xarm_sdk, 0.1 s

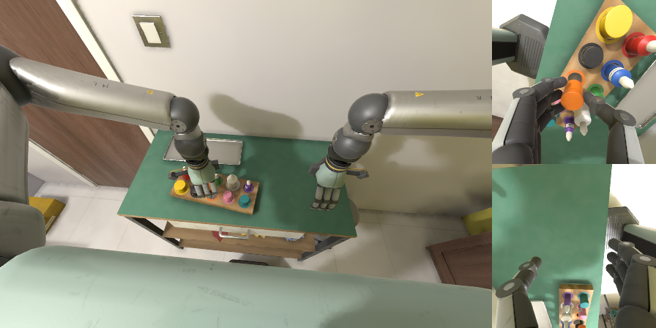R 415 -205 941, -2 0 -100, -100 0 2, 105, tips 0 -62 145, 23 60 147, 0 60 147, -23 60 147. L 409 164 912, 0 -1 -100, 94 33 -1, 30, tips 0 23 144, 23 -19 146, 0 -25 147, -23 -20 146. Base. Head 5 56. Camera 126 6 1492, 55 5 -83, 9 -100 0
right.set_servo_cartesian([415.0, -205.1, 941.2, 179.1, -0.1, -89.9])
right.set_gripper_position(707)
right.move_thumb(0.0, -62.2, 145.3)
right.move_index(23.0, 60.2, 146.8)
right.move_middle(0.0, 60.4, 147.0)
right.move_ring(-23.0, 60.5, 146.9)
left.set_servo_cartesian([409.3, 164.4, 912.1, -179.5, 0.7, 109.1])
left.set_gripper_position(203)
left.move_thumb(0.0, 22.6, 143.8)
left.move_index(23.0, -19.5, 145.6)
left.move_middle(0.0, -25.1, 146.7)
left.move_ring(-23.0, -19.6, 145.6)
base.move(0.0, 0.0, 0.0)
head.move(5.1, 56.0)

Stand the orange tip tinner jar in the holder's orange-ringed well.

right.set_servo_cartesian([414.9, -205.3, 941.2, 179.1, 0.0, -89.9])
right.set_gripper_position(712)
right.move_thumb(0.0, -61.9, 145.2)
right.move_index(23.0, 60.0, 146.7)
right.move_middle(0.0, 60.1, 146.9)
right.move_ring(-23.0, 60.2, 146.8)
left.set_servo_cartesian([410.2, 164.3, 900.6, -179.6, 0.7, 109.6])
left.set_gripper_position(102)
left.move_thumb(0.0, 17.7, 143.8)
left.move_index(23.0, -19.8, 145.5)
left.move_middle(0.0, -15.1, 144.7)
left.move_ring(-23.0, -19.9, 145.5)
base.move(0.1, 0.0, 0.0)
